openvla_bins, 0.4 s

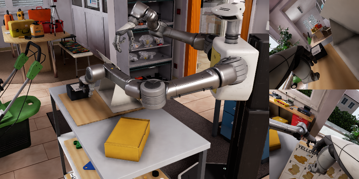R -53 -225 1426, 6 96 26, -94 15 -30, 43, tips 14 21 134, 25 80 136, 7 81 135, -11 44 71. L -262 18 1446, -11 79 60, 56 55 -62, 32, tips 15 -28 134, 25 -76 136, 7 -75 135, -11 -43 71. Base. Camera 692, -2 -92 -39

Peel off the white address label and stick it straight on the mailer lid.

128 128 128 128 128 128 105 128 128 128 128 128 128 128 128 128 128 128 128 113 125 153 174 127 163 52 129 121 127 128 134 127 128 132 127 128 128 128 128 128 128
